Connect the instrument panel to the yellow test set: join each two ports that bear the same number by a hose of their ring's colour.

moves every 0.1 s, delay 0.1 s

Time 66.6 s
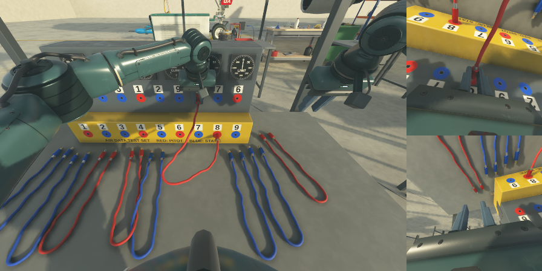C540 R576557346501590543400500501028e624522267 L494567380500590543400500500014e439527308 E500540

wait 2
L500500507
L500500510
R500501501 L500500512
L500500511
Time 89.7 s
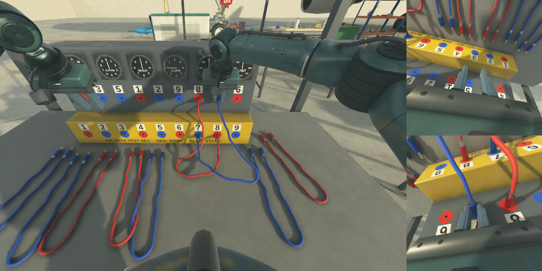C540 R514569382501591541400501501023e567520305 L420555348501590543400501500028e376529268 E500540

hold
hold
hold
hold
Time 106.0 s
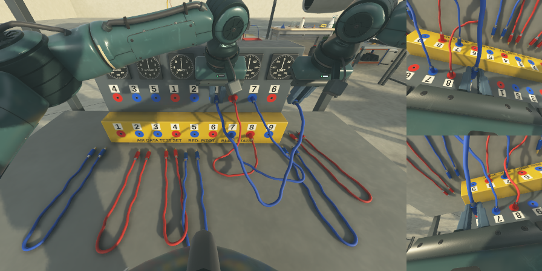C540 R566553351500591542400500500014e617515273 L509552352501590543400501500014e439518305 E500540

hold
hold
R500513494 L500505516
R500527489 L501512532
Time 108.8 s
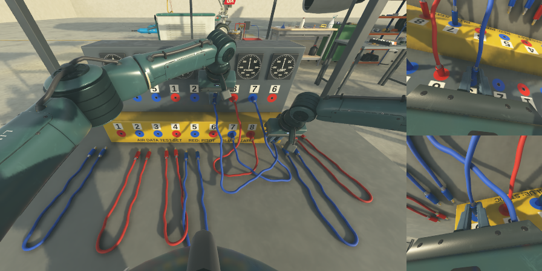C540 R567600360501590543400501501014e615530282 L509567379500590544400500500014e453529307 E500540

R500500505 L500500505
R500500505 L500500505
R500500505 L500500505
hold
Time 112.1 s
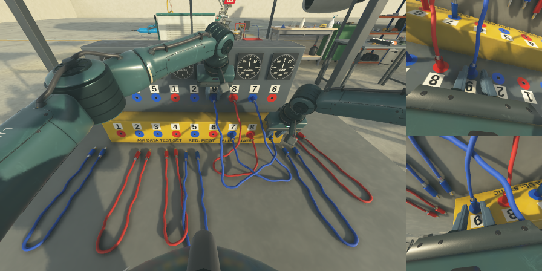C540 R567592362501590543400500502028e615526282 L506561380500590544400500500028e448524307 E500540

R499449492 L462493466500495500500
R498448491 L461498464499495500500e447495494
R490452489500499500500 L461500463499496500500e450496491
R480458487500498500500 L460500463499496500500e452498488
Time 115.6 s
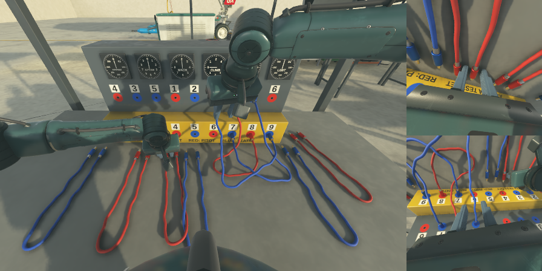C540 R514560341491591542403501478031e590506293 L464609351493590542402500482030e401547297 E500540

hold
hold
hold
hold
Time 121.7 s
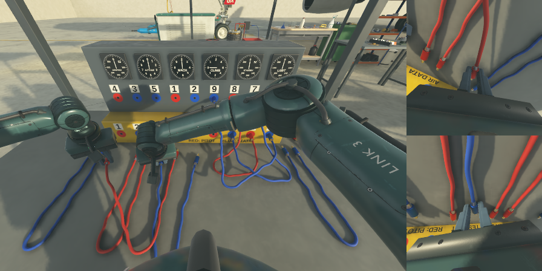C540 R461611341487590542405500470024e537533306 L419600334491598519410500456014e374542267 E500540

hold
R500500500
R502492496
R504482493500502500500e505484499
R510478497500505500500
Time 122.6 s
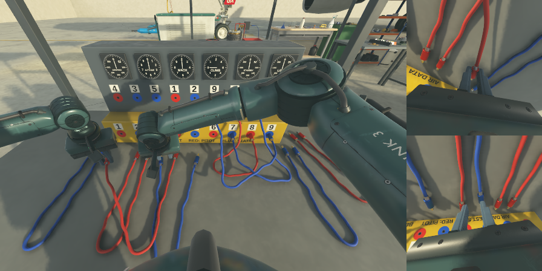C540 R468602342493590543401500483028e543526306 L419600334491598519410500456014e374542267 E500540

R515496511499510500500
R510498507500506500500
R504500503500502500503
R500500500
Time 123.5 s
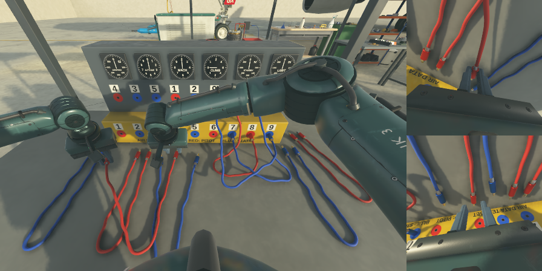C540 R474600346498590543400500496031e544526306 L419600334491598519410500456014e374542267 E500540

R499515503500510499500e487507498
R500518505500509500500
R500520506
R501519507500502500500
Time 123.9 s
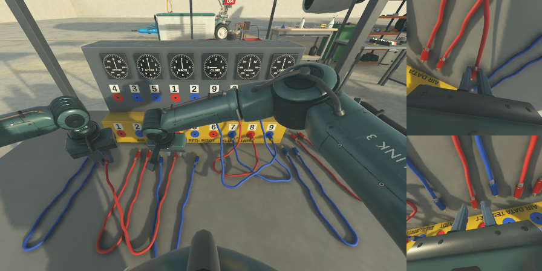C540 R474607347504591542400500510031e539531306 L419599334491598519410500456014e374542267 E500540

R500511505
hold
hold
R500501500500500500469
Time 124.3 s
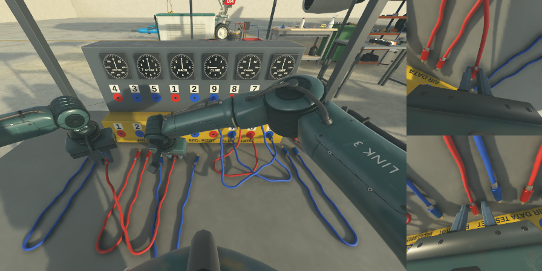C540 R474611349505591542401500510031e538533306 L419599334491598519410500456014e374542268 E500540

hold
hold
hold
hold
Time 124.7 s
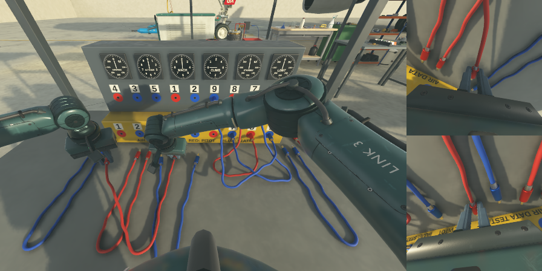C540 R474611349504590542401500510014e538533306 L419599334491598519410500456014e374542267 E500540

hold
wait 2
R500484498 L500484498
R500466496 L499467495e499488496
R500450494 L500453493e498484495
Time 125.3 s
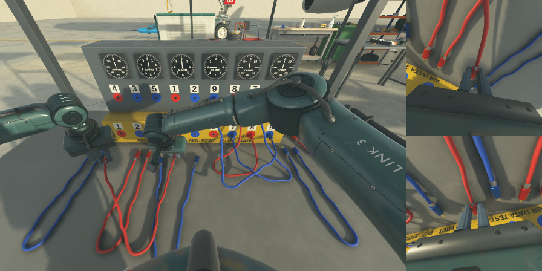C540 R474604348505591542401500510014e540529306 L418593333491598519410501456014e374540266 E500540

R501445493e507467494 L500449492e498484498
R500443493e507468493 L500447492e501485498
R500442493e506469492 L502446492
R502442493e507471491 L513450495500502501500
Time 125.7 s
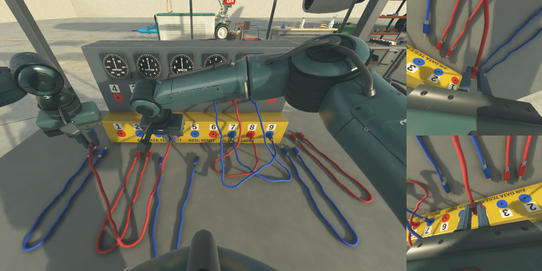C540 R474581345504590542401500510014e543516303 L419571330491598520410501456014e374533265 E500540

R507445495e510473491 L525458499501504501500
R521455501500499500500e522478494 L539472505503506501500
R536466507e535483496 L548486509504507501500
R548481512500499500500e545491498 L554496512504508501500
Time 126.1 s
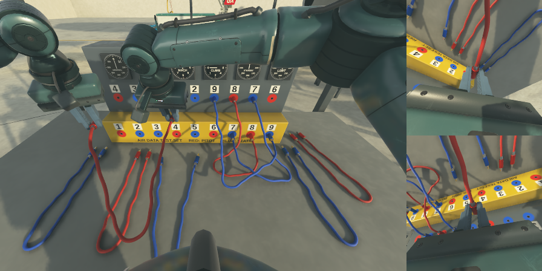C540 R482561346504590543400500509014e552506301 L433559331491597524407501463014e381526275 E500540

R554493515499499500500e549498499 L555500512504508500500
R556500516500498500500e548502498 L554501512504508500500
R556500516e548504495 L554501512504509501500
R555500516500499499500e546505492 L554500512504509501500
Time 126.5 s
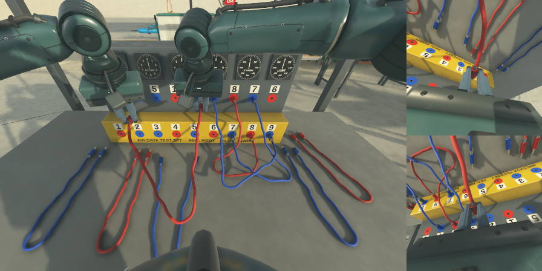C540 R505559352503590543400500507014e573506299 L456558336493595530403501475014e394523289 E500540

R555500516499499500500e542507491 L554500511505508500500
R554500516500498500500e541508488 L553500511505508500500
R554500516e538509487 L554501511504509500500
R555500516500499499500e535509486 L554500512504509501500
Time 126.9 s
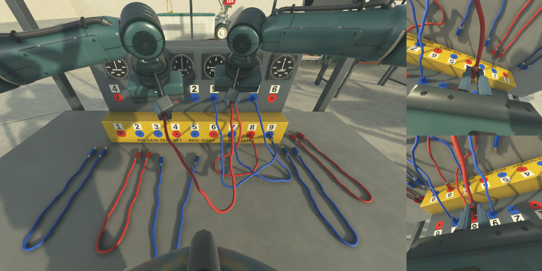C540 R528559358502590543400500505014e590509294 L479558341496593536401501486014e411520299 E500540

R555500517500499500500e533510486 L554502512504508501500
R555500517500498500500e530510485 L549511513504508500500
R555500517e527511485 L544524513504507500500
R553505516500499500500e524512486 L529538512503505500500
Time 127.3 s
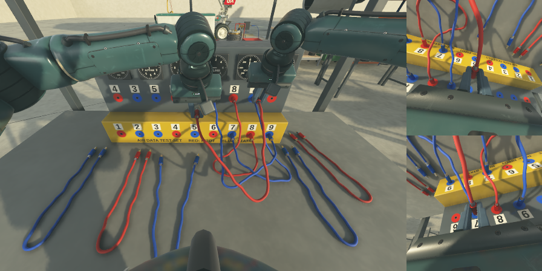C540 R551560366501590543400500503014e603514288 L499563346499591542400500498014e428521305 E500540

R548512515500499500500 L514547511
R535520510 L504553511
R519524506500499499500 L501553510
R507517502 L504549508
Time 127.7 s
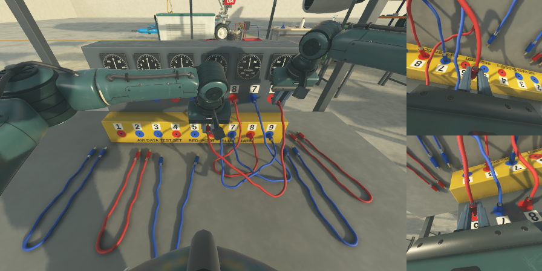C540 R566567370501591542400500502014e609520285 L504584351500590543400500500014e432532308 E500540

L508543507e511519503
L513531506e514513502
L515521505
L510510502
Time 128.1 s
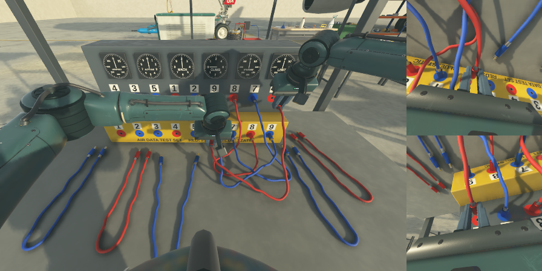C540 R567568370501591542400501501014e609520285 L508597354500590543400500499014e438538309 E500540

L504503501
hold
L500500500
hold
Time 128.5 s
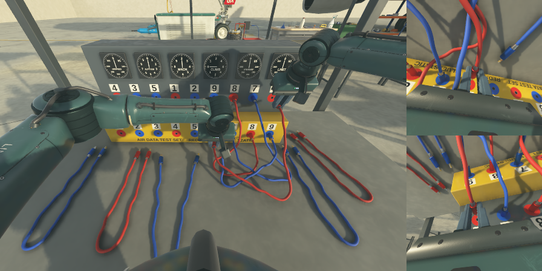C540 R567568370501591543400501501014e609520285 L509598354500590543400500499014e439539309 E500540

hold
hold
R502501506500500501500 L501500505500501500500
R503501511 L501499511
R502501512e494498506 L501499513
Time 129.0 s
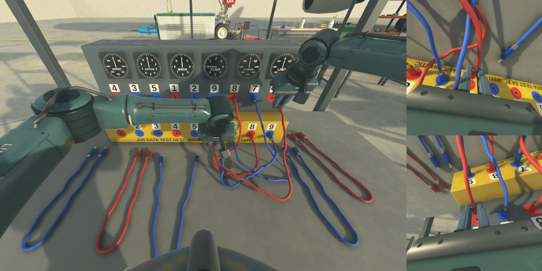C540 R567568372500591543400500501014e609521286 L509598355500590543400500500014e439539309 E500540

R500500511 L500499511
R500500509 L500500509
R500501508 L500501508
R500500507 L501500507
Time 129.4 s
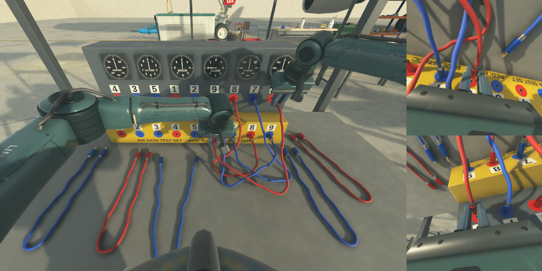C540 R567570376500591542400500501014e606521288 L510599360500590543400500500014e441540309 E500540

R500499506 L500499506
R500499505 L500499505
R500500505 L500500505
R500500505 L500500505
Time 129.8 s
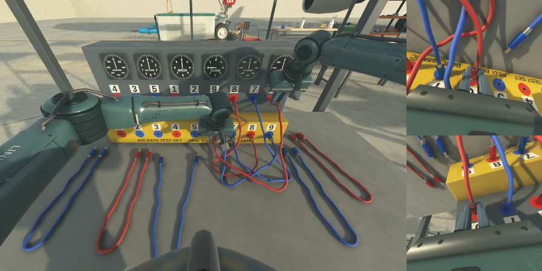C540 R567569378500591542400500501014e605521290 L510599362500590543400500500014e442541309 E500540

R500500505 L500500506
R500500505
hold
hold
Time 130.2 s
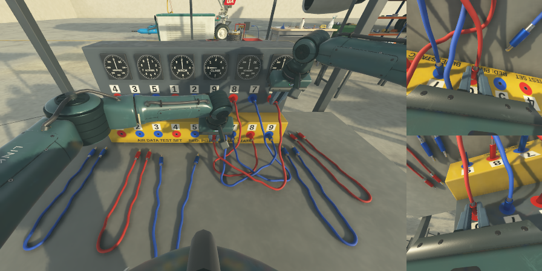C539 R567569379501591542400500501014e604522291 L509599364500590543400500500014e442541309 E500540

R500500507 L500500506
R500500511 L500500510
R500500512 L501500512
R500499512502500500500 L501500511
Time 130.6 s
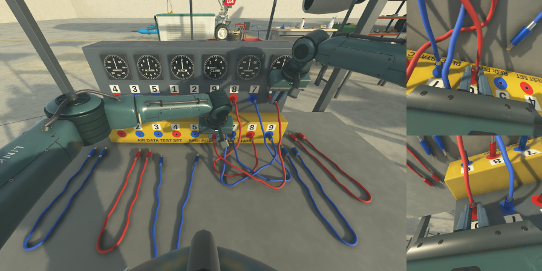C539 R567569381501591541400500501014e602522292 L509599365500591542400500500014e443541310 E500540

R500500514 L501500513501501499500
R500500515 L501500515
R500500516 L501501516
R500499515 L501501514
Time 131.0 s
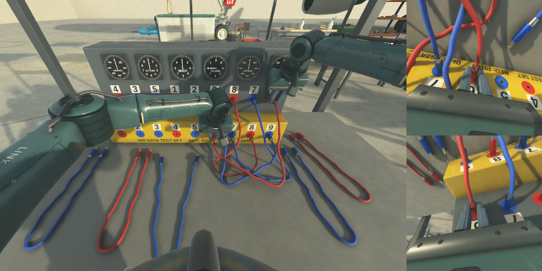C539 R567570383501591540400500502014e601522294 L510599367500591541400500500014e444542310 E500540

R500500516 L501500515
R500500517 L501500517
R500500518
R500500519 L501500518
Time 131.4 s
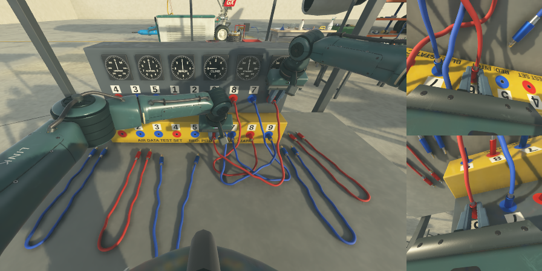C539 R568570383501592539400501501014e600523296 L510599368500591541400500500014e445542311 E500540

hold
L501501519
hold
hold
R500500514 L501500513
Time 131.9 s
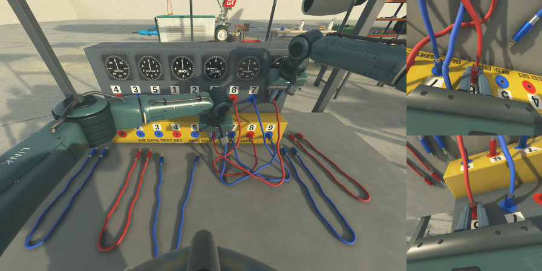C539 R568570384501592538400500501014e599523296 L510599368500592540400500500014e445542311 E500540

R500500508 L500500508
R500500503 L500500503
R500500500504500500514 L500500499502500500514
R500500500 L500500499
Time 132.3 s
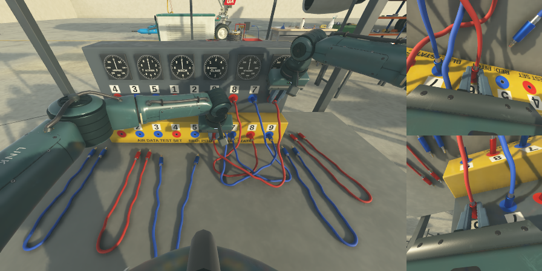C540 R567569382501591541400500501019e602522292 L509599366501591542400501501014e443542309 E500540

R500500499 L500500499501500500500
hold
hold
hold
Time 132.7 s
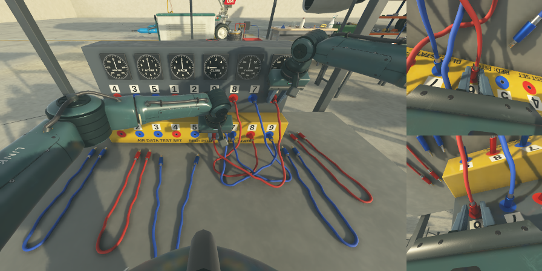C540 R567569381501591542400500501028e603522292 L510599365501590543400501501026e442542309 E500540

hold
hold
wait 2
R500487496e501491496 L500486498
R500475490e504486491 L500471496
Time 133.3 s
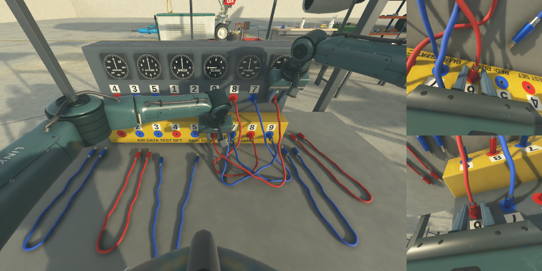C540 R567569381501591542400500501028e603521291 L509599365501590543400501501028e442541309 E500540

R500469477e511485485 L500458495e498475499
R500474466e518489480 L500453494500500501500
R500482459e523492475 L500449494
R500490457e523496475 L500450493
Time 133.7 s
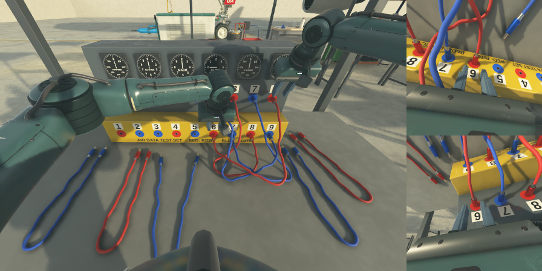C540 R567557371501590543400500501028e609516283 L510581363501590543400500501028e441530308 E500540

R500496462e520499478 L500451493
R500497470 L500453493
R500499484 L501461493
R500500495 L500472494
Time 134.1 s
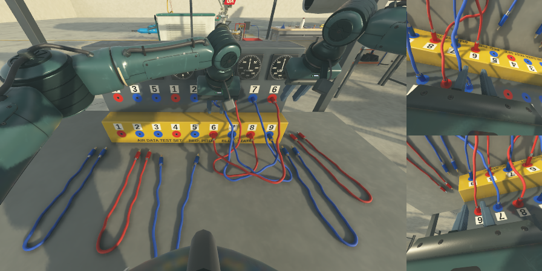C540 R567555357501590543400500501028e616516276 L509561360501590543400500501028e441521306 E500540

L500485496
hold
R500500500
hold
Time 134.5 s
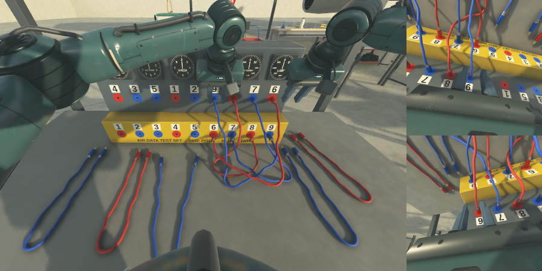C540 R567555356501590543400500501028e616516276 L510555358501590543400500501028e442519306 E500540

hold
hold
hold
B500501500
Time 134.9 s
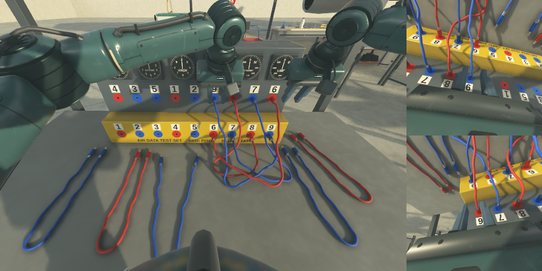C540 R567555356501590543400500501028e616516276 L510556358501590543400500501028e442519306 E500540

B500504500
B500509500
B500514500
B500519500
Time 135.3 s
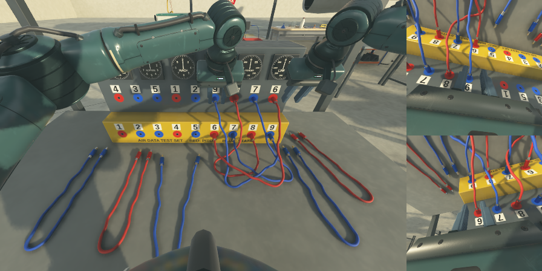C540 R567555356501590543400500501028e615516276 L510556358501590543400500501028e441519306 E500540

B500523500
B500527500
B500530500
B500533500
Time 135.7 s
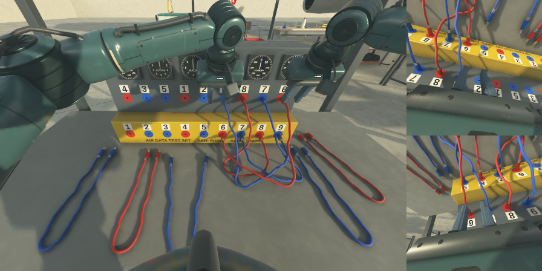C540 R567555356501590543400500501028e614516276 L510556358501590543400500501028e440519306 E500540

B501536500
B501537500
B500538500
B500539500
